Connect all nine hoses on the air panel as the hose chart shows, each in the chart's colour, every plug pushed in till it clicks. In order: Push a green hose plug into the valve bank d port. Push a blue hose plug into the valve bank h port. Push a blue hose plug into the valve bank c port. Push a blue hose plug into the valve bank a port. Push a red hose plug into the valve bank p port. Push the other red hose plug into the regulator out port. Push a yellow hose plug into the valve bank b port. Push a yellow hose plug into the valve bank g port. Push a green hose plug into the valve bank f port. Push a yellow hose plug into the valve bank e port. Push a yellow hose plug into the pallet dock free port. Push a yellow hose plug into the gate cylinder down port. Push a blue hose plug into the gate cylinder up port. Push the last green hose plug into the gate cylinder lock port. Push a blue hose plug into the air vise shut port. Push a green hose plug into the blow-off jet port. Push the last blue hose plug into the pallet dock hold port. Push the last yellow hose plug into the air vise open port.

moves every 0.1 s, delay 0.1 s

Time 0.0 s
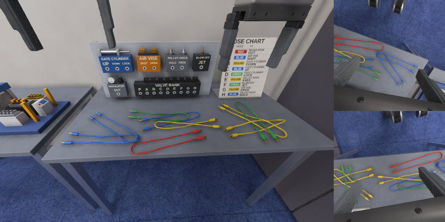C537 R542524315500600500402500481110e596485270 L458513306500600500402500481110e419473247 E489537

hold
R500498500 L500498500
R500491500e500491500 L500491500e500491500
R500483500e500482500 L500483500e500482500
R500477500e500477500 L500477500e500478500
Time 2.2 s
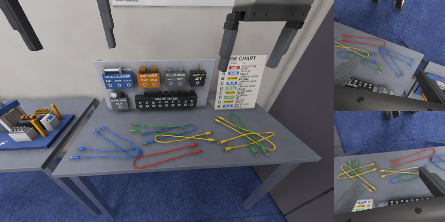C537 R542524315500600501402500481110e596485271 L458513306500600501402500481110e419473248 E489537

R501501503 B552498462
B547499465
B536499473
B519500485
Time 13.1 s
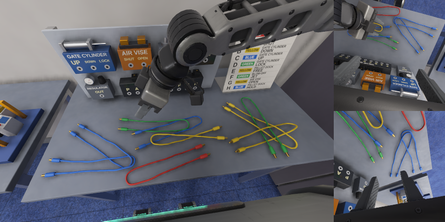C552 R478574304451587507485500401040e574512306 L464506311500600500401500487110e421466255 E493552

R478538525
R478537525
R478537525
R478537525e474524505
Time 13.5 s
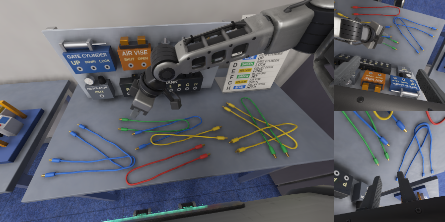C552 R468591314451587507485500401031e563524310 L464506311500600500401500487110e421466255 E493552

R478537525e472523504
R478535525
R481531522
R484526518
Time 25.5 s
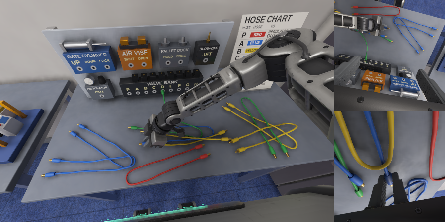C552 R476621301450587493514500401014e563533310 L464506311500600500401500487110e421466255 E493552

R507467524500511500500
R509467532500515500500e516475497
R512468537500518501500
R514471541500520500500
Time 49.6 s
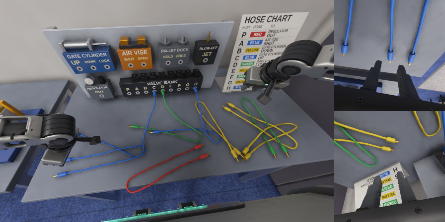C552 R580587341511586549402500522031e623525263 L403619283449586499501500400034e375537252 E493552

L489522499e500512495
L495518500e501509499
L499512501
L500508500
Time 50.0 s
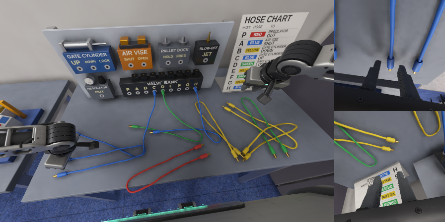C552 R580587341511586549402500522031e623525263 L400626283449586499501500400034e376541251 E493552

hold
L500501500
hold
L500500500500500501467
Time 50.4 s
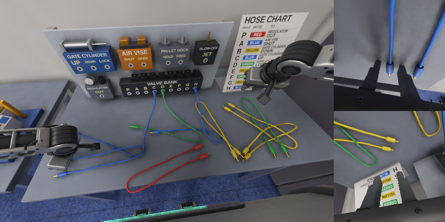C552 R580587341511586549402500522031e623525263 L400628283449586499501500400034e376542251 E493552

hold
L500500500500500500500
hold
hold
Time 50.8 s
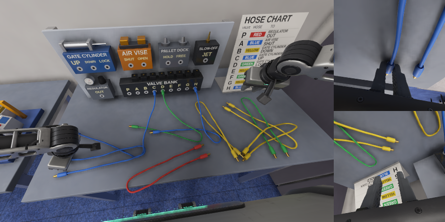C552 R580587341511586549402500522031e623525263 L400628283449586499501500400014e376542251 E493552

hold
L501492501500501500500
L502483503500502500500
L505476509500505500500
L508472515500510500500
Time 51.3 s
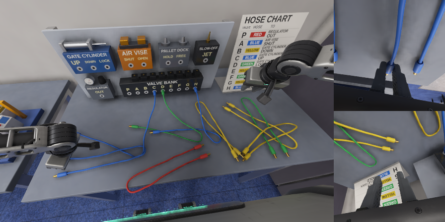C552 R580587341511586549402500522031e623525263 L401621284449586501497500400014e375540250 E493552

L514471525500516501500
L520473533500520501500e507487519
L525476538500523501500
L528478539500525500500
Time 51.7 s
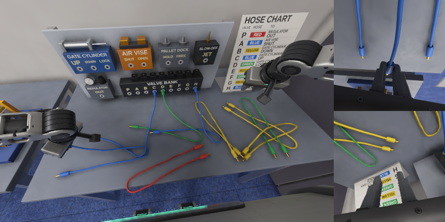C552 R580587341511586549402500522031e623525263 L407611295450586513474500403014e378535257 E493552

L530482539500526500500
L533484539501526500500
L535486538501526500500e515491522
L538489536501526500500e516490522
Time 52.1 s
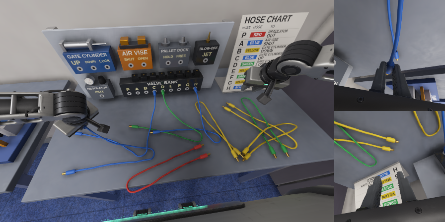C552 R580587341511586549402500522031e623525263 L421603312458585531439500420014e383531266 E493552

L540492534501525500500e519493523
L541494533501524500500
L543495532501523500500
L544498530501523500500
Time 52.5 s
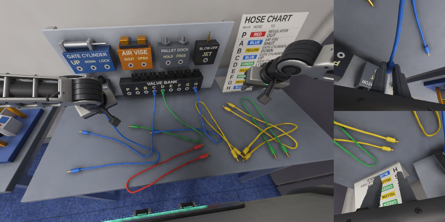C552 R580587341511586549402500522031e623525263 L440599329474585546413500451014e392529276 E493552

L544501529500522500500e524499520
L542504529500520500500e524500518
L534510528501517500500e523504516
L526518527501513499500
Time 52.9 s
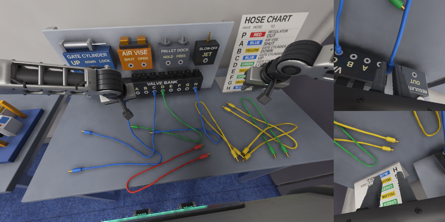C552 R580587341511586549402500522031e623525263 L456601340487585552403499476014e403530284 E493552

L514523526500508499500
L505526524500504500500
L500524519
L498520514
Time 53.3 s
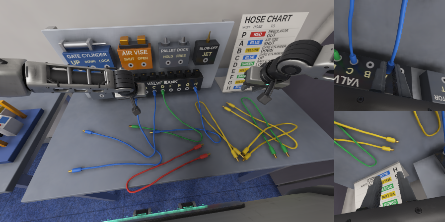C552 R580587341511586549402500522031e623525263 L462610351493584553401500487014e409536288 E493552

L497514509
L498509505
L499504502
hold
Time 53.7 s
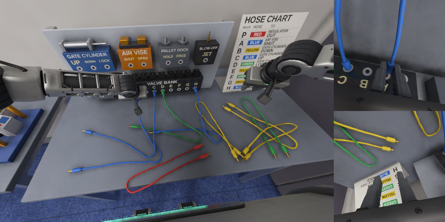C552 R580587341511586549402500522031e623525263 L461616354493584553401500487014e411539288 E493552

hold
hold
L500500502
L500500505
L500500506
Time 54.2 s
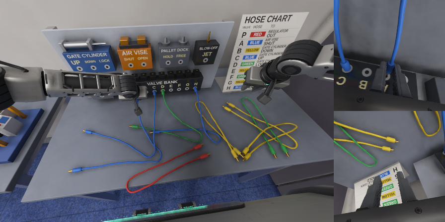C552 R580587341511586549402500522031e623525263 L461616355493584553401500487014e411539289 E493552

L499500507499500499500
L499500508
L499499509e504496502
L499499510
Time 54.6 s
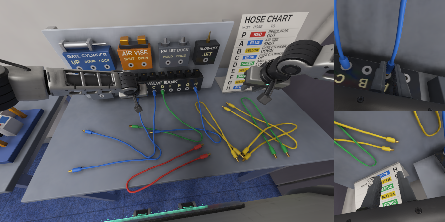C552 R580587341511586549402500522031e623525263 L461616359493585552401500487014e413539289 E493552

L498497512
L498497514
L498496514
L498496512
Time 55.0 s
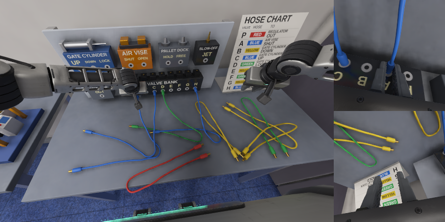C552 R580587342511586549402500522031e623525264 L460616361493586550401500487014e415539291 E493552

hold
hold
L498496513
L498496514
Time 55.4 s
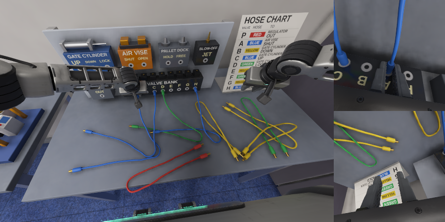C552 R580587342511586549402500522031e623525264 L460616362493586550401500487014e415539291 E493552

hold
L499496511
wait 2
L499498505
L500499499
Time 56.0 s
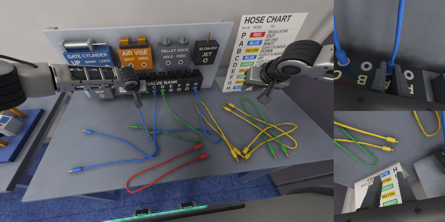C552 R580587342511586549402500522031e623525264 L460616362493586550401500487014e415539291 E493552

L500499498
L501499498501500500517
hold
hold
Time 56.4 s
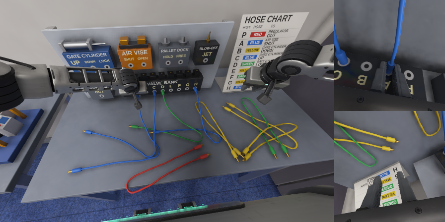C552 R580587341511586549402500522031e623525263 L460616361493585552401500487031e414540290 E493552

hold
hold
hold
L500495495
L501489490500501500500
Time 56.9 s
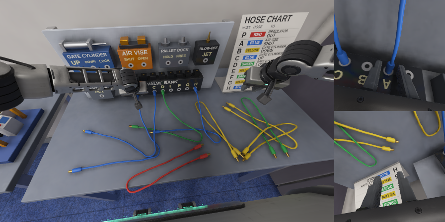C552 R580587341511587549402500522031e623525263 L460615361493585552401500487031e413539289 E493552

L504484482500502500500
L508484475500503500500e490486497
L515487469500506500500
L522490466500511501500
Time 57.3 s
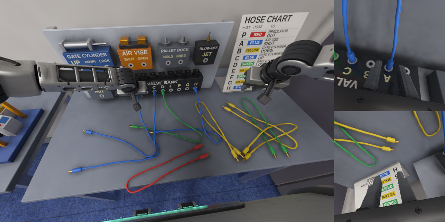C552 R580587341511587549402500522031e623525263 L463609352495585553400500491031e409534288 E493552

L529495465499516501500
L534500465499519500500
L538504465499520500500e506501503
L539505465499521500500e510500505
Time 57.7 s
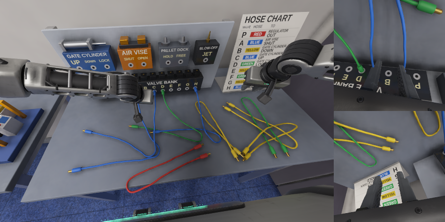C552 R580587341511586549402500522031e623525263 L478608335509585552402500519031e409534288 E493552

L539505466499522500500e512499506
L538505466499522500500
L538504465499521500500
L538504465499521500500
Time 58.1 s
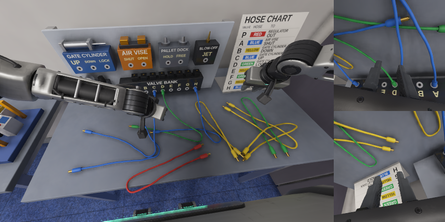C552 R580587341511586549402500522031e623525263 L495610321525586545413500549031e415534291 E493552

L539504465499521500500e523501508
L538504465500521500500e525499508
L538504465500521500500e526502507
L537504466499521501500e528504506
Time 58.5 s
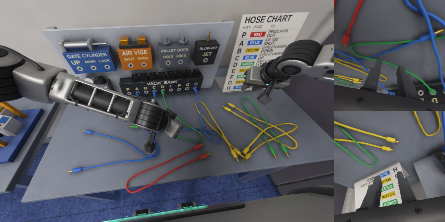C552 R580587341511586549402500522031e623525263 L509612307536586536429500571031e425535294 E493552

L533504470499519501500e528502505
L528503475500516500500e523499504
L519502482500511500500
L511501489499507500500
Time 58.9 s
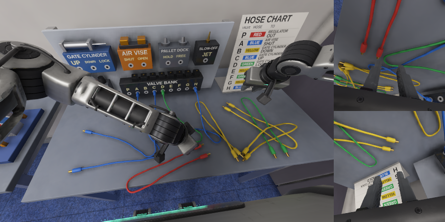C552 R580587341511586549402500522031e623525263 L523613295543587525451499587031e435535296 E493552

L505501495
hold
L500500500
hold
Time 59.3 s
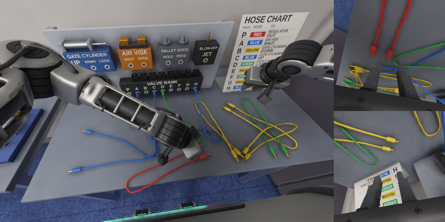C552 R580587341511586549402500522031e623525263 L525613293544587523454500589031e436535296 E493552

L501501501500500500496
L508507503501502500500
L514515504501503499496
L515520504500503499500
L511521504
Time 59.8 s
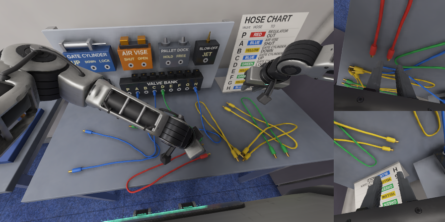C552 R580587341511586549402500522031e623525263 L528618295545586522456500590025e440540296 E493552

L506520502500501500500
L501518500
L500514500
L500510500
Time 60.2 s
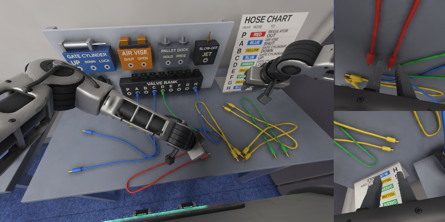C552 R580587341511586549402500522031e623525263 L531626295546586521457500590025e443545295 E493552

L500505500
hold
hold
L500500500500500500475
hold
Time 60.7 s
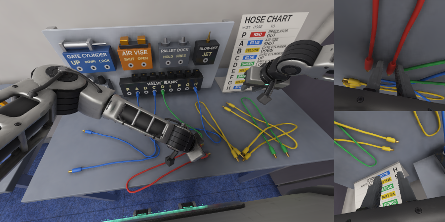C552 R580587341511586549402500522031e623525263 L531628296546586521457500590025e443546294 E493552

hold
hold
hold
hold
L499491500e500491502
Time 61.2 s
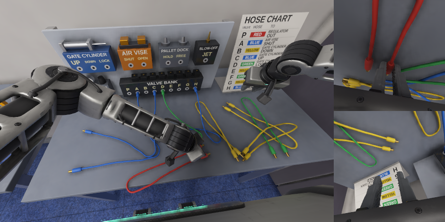C552 R580587341511586549402500522031e623525263 L531628296546586521457500590013e443546294 E493552

L498482501500499500500e498485503
L495472505500497500500e492478504
L492466509500495500500e490476503
L487461514500492500500e485473502
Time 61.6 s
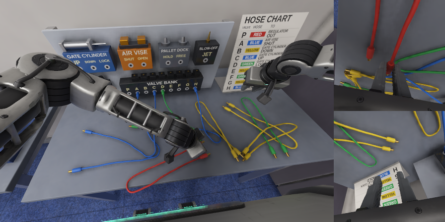C552 R580587341511586549402500522031e623525263 L529617297545586523454500589013e440538296 E493552

L482460518500490500500e479470501
L477461521500488500500e478471498
L475462523500486500500
L473463525500484500500
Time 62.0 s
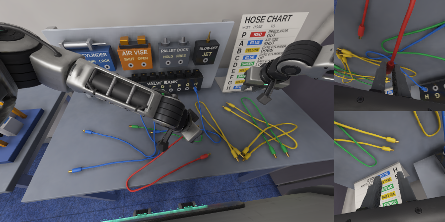C552 R580587341511586549402500522031e623525263 L518598307539586532437500577013e430526295 E493552

L470467526500483500500
L467470527500482500500
L464474527500482500500e475482490
L461480527501481500500e476484489
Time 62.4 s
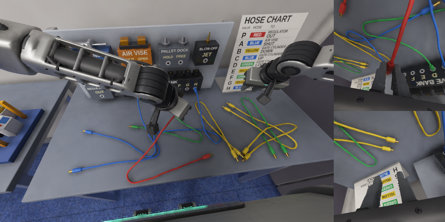C552 R580588341511586549402500522031e623525263 L505587317531586540420500560013e419518292 E493552

L458485526501480500500
L456492525500480500500
L454498525500480500500
L454506523500480500500
